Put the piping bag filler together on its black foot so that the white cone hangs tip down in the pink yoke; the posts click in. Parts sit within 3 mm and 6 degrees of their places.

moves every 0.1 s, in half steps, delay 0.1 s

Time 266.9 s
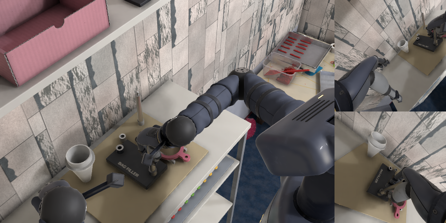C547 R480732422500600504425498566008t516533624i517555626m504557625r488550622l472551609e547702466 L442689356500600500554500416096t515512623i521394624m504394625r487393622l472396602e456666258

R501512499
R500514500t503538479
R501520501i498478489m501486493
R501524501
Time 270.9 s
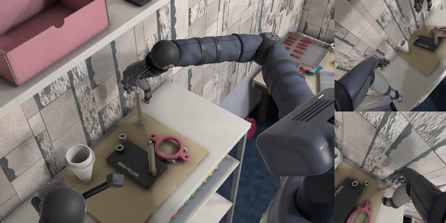C547 R471707466501600501425500566054t515512624i521581625m504581625r487582622l473584609e564676474 L442689356500600500554501416096t515512623i521394624m504394625r487393622l472396602e456666258

R488518558
R493522528
R498516510
hold
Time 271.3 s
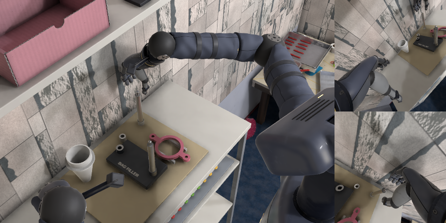C547 R469711477500600500425500566054t515512624i521581625m504581625r487582622l473584609e566678475 L442689356500600500554500416096t515512623i521394624m504394625r487393622l472396602e456666258

hold
hold
R499516499t500505500i500495500m500495500r500495500l500495500
R500536497
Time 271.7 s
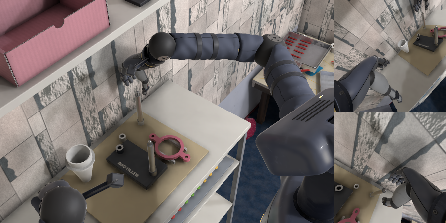C547 R469712477500600500425500566052t515513624i521580625m504580625r488581622l473583609e566679475 L442689356500600500554501416096t515512623i521394624m504394625r487393622l472396602e456666258

R501560499t500505500i500495500m500495500r500495500l500495500
R500576500t500504500i500495500m500495500r500495500l500495500
R500584500t500504500i500495500m500495500r500494500l500495500
R500580500i500495500m500495500r500494500l500495500
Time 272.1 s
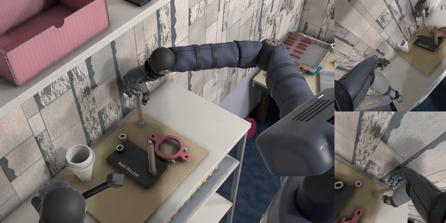C547 R469727477500600500425500566039t516519624i521573626m504573625r488573622l472576609e567683474 L442689356500600500554500416096t515512623i521394624m504394625r487393622l472396602e456666258

R501562499t499504500i500495500m500495500r500494500l500495500
R501540499t499504500i500495500m500495500r500494500l500495500
R500518500t500504500i500494500m500495500r500494500l500495500
R500506500t500504500i500494500m500495500r500494500l500495500
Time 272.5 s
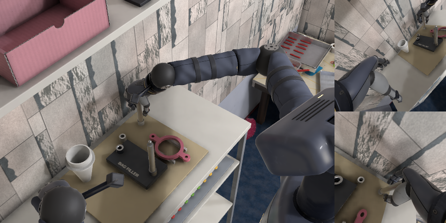C547 R469737477500600500425500566029t515523624i521567626m504567625r488566622l472570609e568686474 L442689356500600500554500416096t515512623i521394624m504394625r487393622l472396602e456666258

Rt500504500i500494500m500495500r500494500l500495500
Rt500504500i500494500m500495500r500494500l500495500
Rt500504500i500494500m500495500r500494500l500495500
Rt500505500i500494500m500495500r500494500l500495500
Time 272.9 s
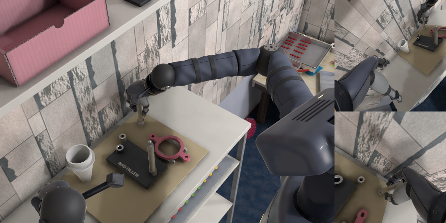C547 R469737477500600500425500566018t515528624i521560626m504561625r488559622l472564609e568686474 L442689356500600500554500416096t515512623i521394624m504394625r487393622l472396602e456666258

Rt500505500i500499499m500495500r500494500l500495500
Rt500505500m500495500r500494499l500495500
Rt500502500i500498500m500499500r500497499l500493500
Rt500505498i500494499m500499498
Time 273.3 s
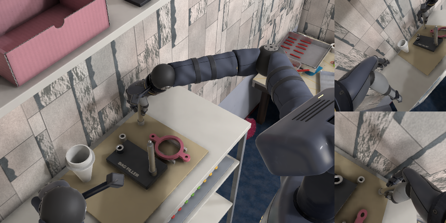C547 R469737477500600500425500566013t515531625i521559625m504558626r487552622l472558609e568686474 L442689356500600500554500416096t515512623i521394624m504394625r487393622l472396602e456666258

Rt500508498i500493499m500498498
Rt500507498i500495499
R500496500t501508498
R501482499m500497499
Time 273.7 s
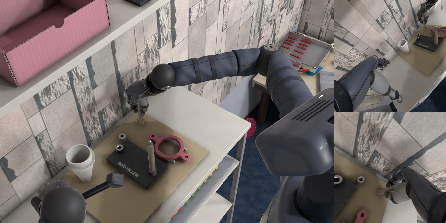C547 R469737477500600500425500566011t515531624i521556626m504558625r487552621l472553609e568686474 L442689356500600500554500416096t515512623i521394624m504394625r487393622l472396602e456666258

R500464497t501509498i499494498m500496499r500498500l501499500
R497440494e497478503
R494426484t500508498m500495498e489472502
R481440455t500509497m501493497l500499500
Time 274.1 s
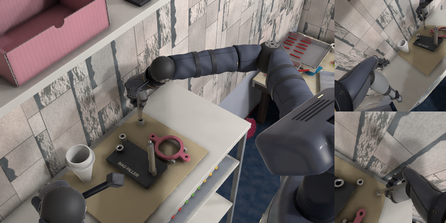C547 R469728476500600500425499566008t516533624i521554625m504559626r487550621l473553609e567684474 L442689356500600500554500416096t515512623i521394624m504394625r487393622l472396602e456666258

R468466426t499509497
R460490412t499509497
R458502411i500498499m500491496
R462508415
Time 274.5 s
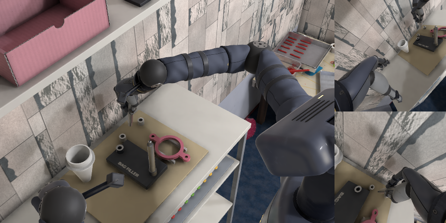C547 R461722461500600500425500566006t516534624i521552625m504559626r487550621l473552609e558682473 L442689356500600500554500416096t515512623i521394624m504394625r487393622l472396602e456666258

R466510422
R476508441
R485506463
R492504483e487496495
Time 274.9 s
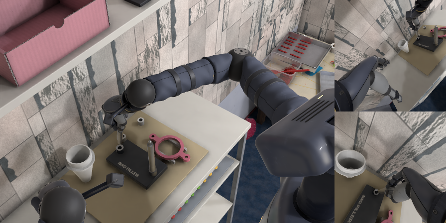C547 R454724445500600501425500566005t516535624i521551624m503559626r487550621l473552609e544685468 L442689356500600500554500416096t515512623i521394624m504394625r487393622l472396602e456666258

hold
R500498500t497509497m501491496
hold
hold
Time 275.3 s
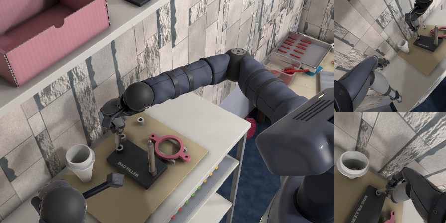C547 R454724445500600500425500566005t516535624i521551624m503559626r487550621l473552609e543685468 L442689356500600500554500416096t515512623i521394624m504394625r487393622l472396602e456666258

R497500497504500496500
R496502496509500492500
R493506493516500488500t497508498i500500501
R492508491519500485500
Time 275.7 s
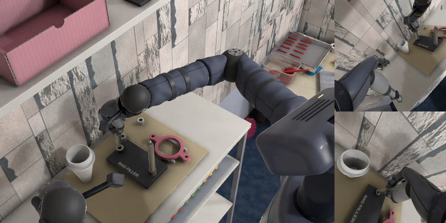C547 R453725444506600507425500566005t516535624i521551624m503559626r487550621l473552609e539684466 L442689356500600500554500416096t515512623i521394624m504394625r487393622l472396602e456666258

R492508494516500488500
R494504497512500492500
R499502499506500495500
hold
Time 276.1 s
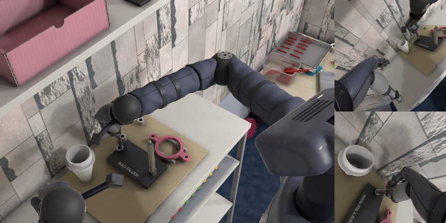C547 R452726443513598516425499566006t515534624i521551625m503559626r487550621l473552609e533684463 L442689356500600500554500416096t515512623i521394624m504394625r487393622l472396602e456666258

Rm501490495
hold
hold
R501502499498500504500
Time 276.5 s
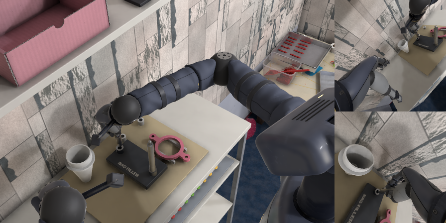C547 R452726443513598516425499566006t515534624i521551625m503559626r487550621l473552609e533684463 L442689356500600500554500416096t515512623i521394624m504394625r487393622l472396602e456666258

R501506499497500506500
R501508499497500506500
R500510500
R500512500500500500500
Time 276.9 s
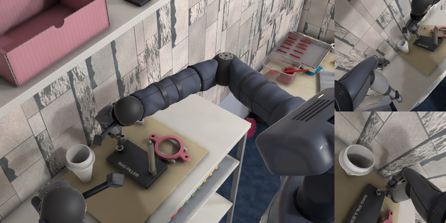C547 R453728443509599514425498566006t515534624i521551625m503558626r487550621l473552609e535685464 L442689356500600500554500416096t515512623i521394624m504394625r487393622l472396602e456666258

R500514500
hold
hold
hold
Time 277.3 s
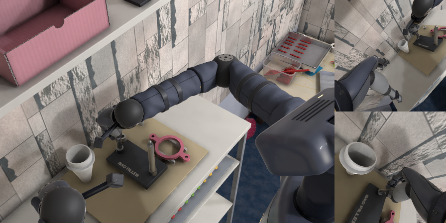C547 R452730443510599514425498566006t515534624i521551625m503559626r487550621l473552609e535686464 L442689356500600500554500416096t515512623i521394624m504394625r487393622l472396602e456666258

hold
R500504500t497513496i500498499m501489495
R500508500499500499500t499526489i499492496m501485493
R501510501t502538480i499485492m502482490
R500510500m502480489
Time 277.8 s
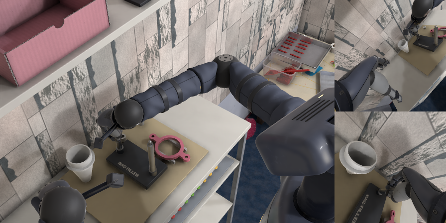C547 R452731443510599513425499566002t516537623i520548623m502559626r487550621l473552609e535686464 L442689356500600500554500416096t515512623i521394624m504394625r487393622l472396602e456666258

R500512500i499482490m502478488r500498500l500498500
R501514499t502532483i500483491m499478489
R503518500t506535480i500482491m499482491r500499501
R503522503499500499500r500498500l500499500
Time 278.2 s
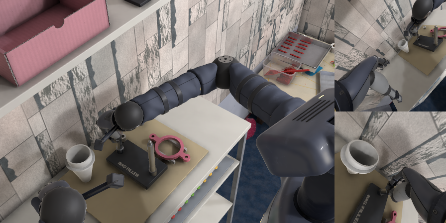C547 R452733443510599514425498566000t515540622i521547623m507555625r487550622l472550609e535688464 L442689355500600500554501416096t515512623i521394624m504394625r487393622l472396602e456666258

R504522504i498482491m498485493r501497499l500499500
Rm496490496r502492496
Ri498479489
Rt506532481
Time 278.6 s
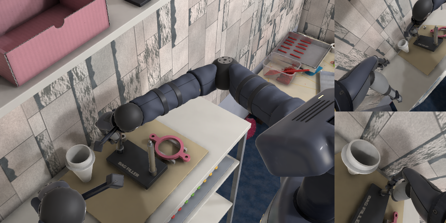C547 R451734443509599513425498566000t514545621i521549625m506553624r487549622l472549609e535688464 L442689356500600500554501416096t515512623i521394624m504394625r487393622l472396602e456666258

R508512503i497478489m499488495
R507508502
R506502500i497477488m500487494
R504496499t507530482i497477488
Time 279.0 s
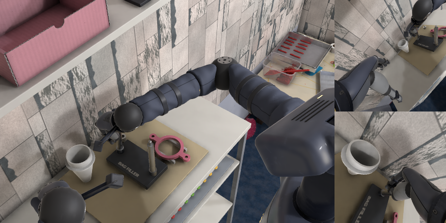C547 R451734443510599513425499566000t514547620i522549625m503552625r487548622l472549609e534688464 L441689356500600500554500416096t515512623i521394624m504394625r487393622l472396602e456666258

R503492497
R504492496t508525484i497480489m504487494
hold
hold
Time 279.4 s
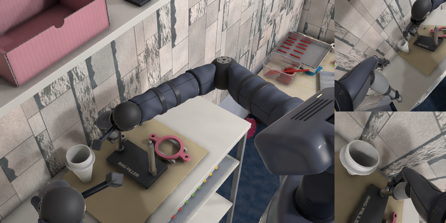C547 R451733443511599513425499566000t514551619i521546624m505553626r488546621l472549609e534688463 L442689356500600500554500416096t515512623i521394624m504394625r487393622l472396602e456666258

R503498497t507526483i498483490m498484492r501500498l500504500
Rt507525485i498485492m496485492r500500499
R503502497t505513493i499494496m498491495r500505500l500506500
R503504497t504488503i501512502m501507499r499514502l499515501
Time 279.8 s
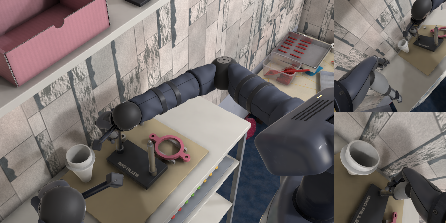C547 R451733443510599513425499566000t512552619i521545624m501554627r488549621l472553609e534688463 L442689356500600500554500416096t515512623i521394624m504394625r487393622l472396602e456666258

Rt503469506i501524502m501517500r499522501l499517501
Rt503468506i500525502m500515499r500516500l500518500
Ri500520502m501512499r501510499
Ri499509500r501507500l501506499
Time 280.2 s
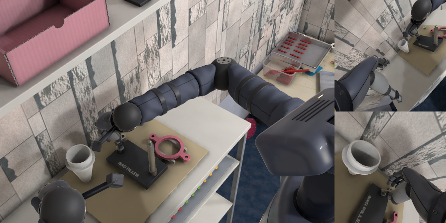C547 R451733442511599513425500566032t515524624i521570626m503571626r487569621l472573610e534688463 L442689356500600500554500416096t515512623i521394624m504394625r487393622l472396602e456666258

hold
R501500501499500501500
R505496506493500507500e519494512
R511492509487500512500
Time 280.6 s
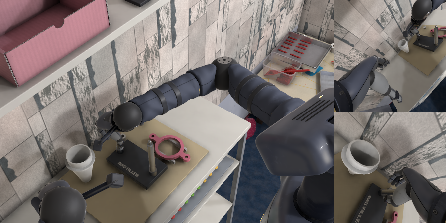C547 R452733443509599511425500566038t515520624i521573625m504573625r488574622l472575609e536688464 L442689356500600500554500416096t515512623i521394624m504394625r487393622l472396602e456666258

R516494512482500513500
R516500512484500512500
R510502507491500508500
hold
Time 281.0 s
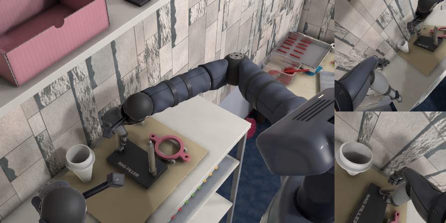C547 R454733445500600501425500566038t515520624i521573625m504573625r488574622l472575609e544688468 L442689356500600500554501416096t515512623i521394624m504394625r487393622l472396602e456666258

R499500499499500501500
hold
hold
Rt500505500i500496500m500496500r500496500l500496500
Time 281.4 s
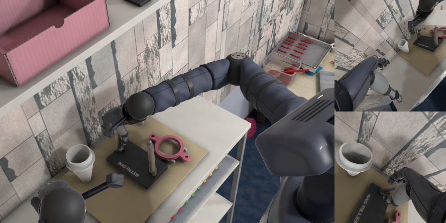C547 R454733445500600500425500566038t515520624i521573625m504573625r488574622l472575609e544688468 L442689356500600500554500416096t515512623i521394624m504394625r487393622l472396602e456666258

Rt500506500i500495500r500495500l500495500
Rt500506500i500495500m500495500l500495500
Rt500505500i500495500m500495500r500495500l500495500
Rt500504500i500495500r500495500l500495500
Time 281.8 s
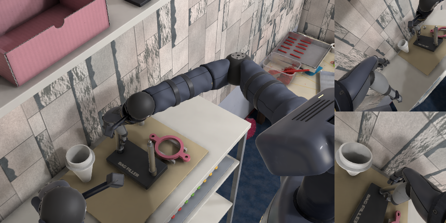C547 R454733445500600500425500566026t515527624i521568625m504567625r488568622l472570609e544688468 L442689356500600500554500416096t515512623i521394624m504394625r487393622l472396602e456666258

Rt500504500i500495500m500495500r500495500l500495500
Rt500504500i500495500m500495500r500495500l500495500
Rt500504500i500495500r500495500l500495500
Rt500505500i500494500m500495500r500495500l500495500
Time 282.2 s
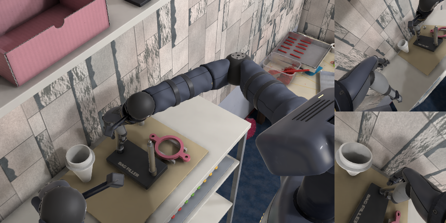C547 R454733445500600500425500566017t515530625i521562626m504562625r488563622l472564609e544688468 L442689356500600500554500416096t515512623i521394624m504394625r487393622l472396602e456666258

Rt499500500i500494500m500495500r500495500l500495500
Ri500498500m500495500r500495500l500495500
Rt500504499i500497499m500500499r500494500l500495500
Rt501510497i500497498
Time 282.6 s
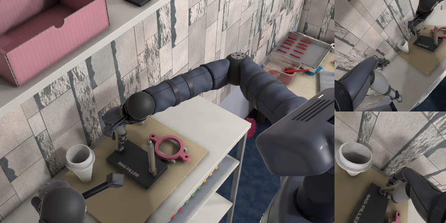C547 R454733445500600500425500566013t515530625i521558626m504558625r488556622l472557609e544688468 L442689356500600500554500416096t515512623i521394624m504394625r487393622l472396602e456666258

Rt501514496i500495498m500500499
Rm500498499
Rt501511497i500494498m500497499
hold
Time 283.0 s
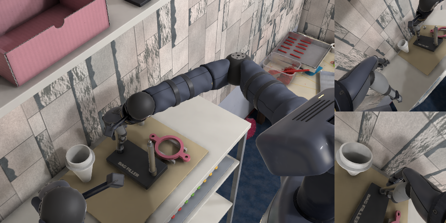C547 R454733444500600500425500566011t515533624i521558625m504559625r488553622l472555609e544688468 L442689356500600500554501416096t515512623i521394624m504394625r487393622l472396602e456666258

Ri499493498
Rt501511497
R500498500t501512497
R500488500
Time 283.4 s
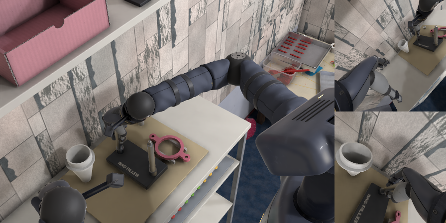C547 R454733444500600500425500566011t516533624i521558626m504559625r488553622l472555609e544688468 L442689356500600500554500416096t515512623i521394624m504394625r487393622l472396602e456666258

R500478500
R500474500
R500476500
R501484499
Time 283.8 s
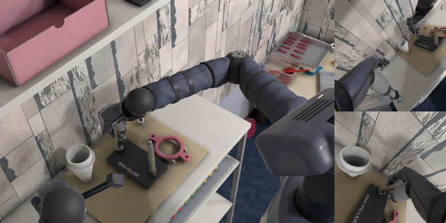C547 R454728445500600500425500566010t516534624i521558626m504559625r488553622l472555609e544687468 L442689356500600500554500416096t515512623i521394624m504394625r487393622l472396602e456666258

R501494499
hold
hold
R499500499500500497500
R499502499500500494500
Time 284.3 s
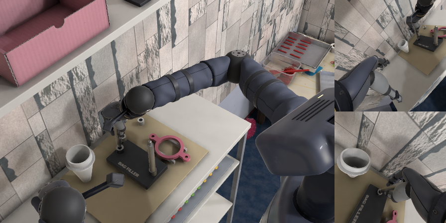C547 R454727444500600500425500566010t516534624i521558626m504559625r488553622l472555609e544686468 L442689356500600500554500416096t515512623i521394624m504394625r487393622l472396602e456666258

R499506499502500496500
R497510500
R500514500
R500512500
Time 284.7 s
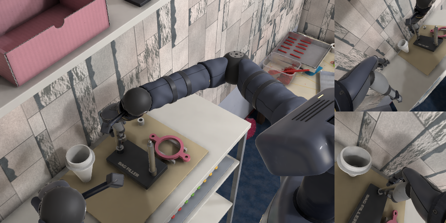C547 R454729444503600501425501566010t516534624i521558626m504559625r488553622l472555609e542687468 L442689356500600500554500416096t515512623i521394624m504394625r487393622l472396602e456666258

R501508501
hold
hold
Rt499511496i500492497
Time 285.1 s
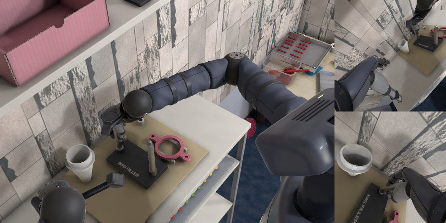C547 R454731444502600500425501566010t516533625i521558626m504559625r488553622l472555609e542688468 L442689356500600500554500416096t515512623i521394624m504394625r487393622l472396602e456666258

Rt500515495i500490497m500496499
R500504500t502528488i499484493m501492497
R501508499t505540479i498477489m501488495
R501510499t505540478
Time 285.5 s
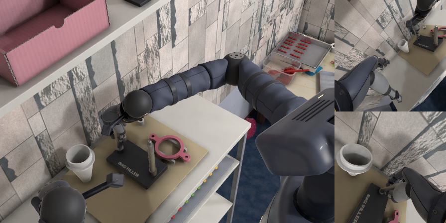C547 R454732444502600500425502566008t515535624i521557625m504559625r488553622l472555609e542688467 L442689356500600500554500416096t515512623i521394624m504394625r487393622l472396602e456666258

R500510500t505540478i498477489m500487494r500499500l500499500
R500510500t504539479
R499512501t504538479m501486493
R500518503
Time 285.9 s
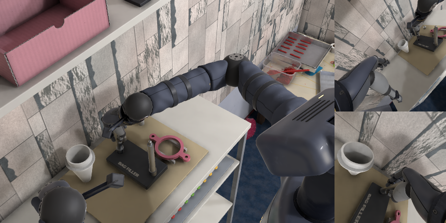C547 R454733444502600500425501566006t516536624i522556625m502559625r488552622l472554609e542689467 L442689356500600500554501416096t515512623i521394624m504394625r487393622l472396602e456666258

R500522503
R500528503
R500532503
R501534501t505540478m502489495
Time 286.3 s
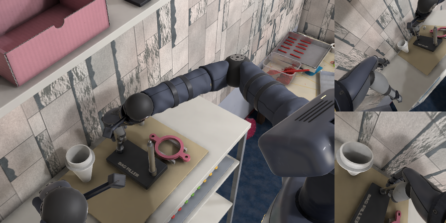C547 R454733444501600499425501566006t516536624i522555625m503558625r488552622l472554609e543689467 L442689356499600500554501416096t515512623i521394624m504394625r487393622l472396602e456666258

hold
hold
hold
R500522500e496498498
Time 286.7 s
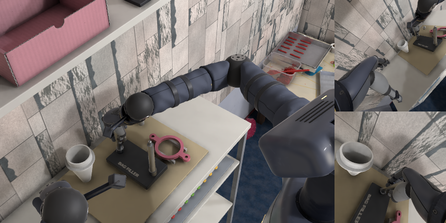C547 R454733444501600499425501566006t516536624i522555625m504559625r488552622l472554609e543689467 L442689355499600501554501416096t515512623i521394624m504394625r487393622l472396602e456666258

R500512500
R500502500
R501494501
R501494501504500499500
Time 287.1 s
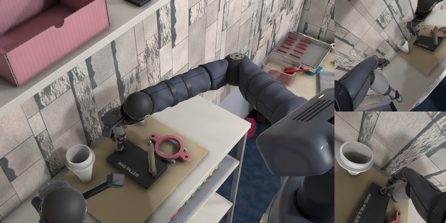C547 R454733444502600499425502566006t516536624i522556625m504559625r488552622l472554609e543688468 L442689356500600500554500416096t515512623i521394624m504394625r487393622l472396602e456666258

R499494501
hold
hold
R499498501t503530486i497483493m500490496
R499500501t501511497i499494498m500497499
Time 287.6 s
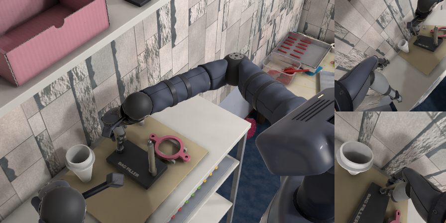C547 R454733444502600500425502566008t516535624i521557626m503559626r488552622l472554609e543688467 L442689356500600500554501416096t515512623i521394624m504394625r487393622l472396602e456666258

Rt500499500i501501500m500501500r500501500l500501500
R501502501t501498500i502502500m501502500r500503500l500503500
Rt500498500i500503500m501504500r500504500l500504500
R500500500t500497499i500504500m500505500r500505500l500505500
R500484500t499489500i500513500m500511500r500514500l500516500
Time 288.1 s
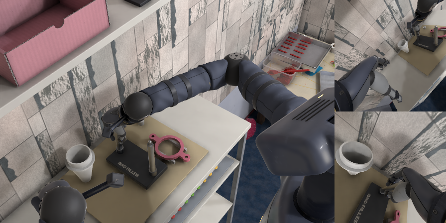C547 R454733445503600501425501566015t517532624i523560626m504563626r488556622l472558609e542688467 L442689356500600500554500416096t515512623i521394624m504394625r487393622l472396602e456666258

R501466499t499479499i499520499m500516499r500518500l499518501
R501440499t499476500i499525500m500522500r500529500l499525501
R500418500t499475500i499526500m500525500r500524501l500526497
R500404500t500479500i499524500m500526500r500529500l499524493e490454501
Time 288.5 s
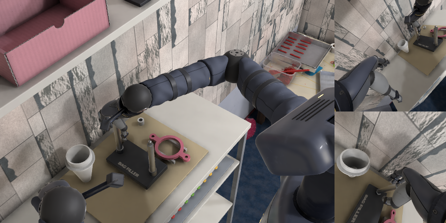C547 R454721445502600501425501566065t515507624i522587626m504587626r488584622l471587610e541684468 L442689356500600500554500416096t515512623i521394624m504394625r487393622l472396602e456666258

R507404499t500481499i499516499m500519500r500522499l501517493
R531420501500492500500i499509499l501510495
R556444505500482500500i500504499
R582470509499476501500
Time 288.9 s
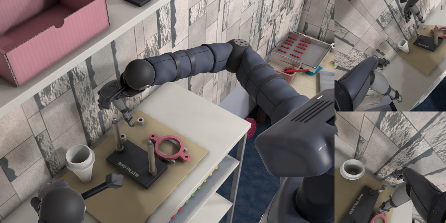C547 R460704445502600502421501561096t515488623i521605625m504606626r488606621l472604603e546676470 L441689356500600500554500416096t515512623i521394624m504394625r487393622l472396602e456666258

R596492510497472500500
R602504510499470499500
R599508507500470500500
R590520507497468500500
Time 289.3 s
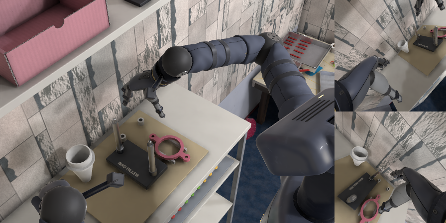C547 R482703447501600502410500543096t515488623i521605624m504606626r488606621l472604602e571677475 L442689356500600500554500416096t515512623i521394624m504394625r487393622l472396602e456666258

R578536507497466500500
R551564505497468500500
R521588502499468501500
R504600502500470500500
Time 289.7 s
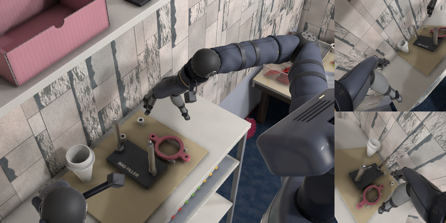C547 R493713447501600501402500522096t515488623i521605624m504606626r488606621l472604602e588676474 L442689356500600500554501416096t515512623i521394624m504394625r487393622l472396602e456666258

R500600500500472500500
R500596500499472501500
R501586501499474501500
R501564501499482501500
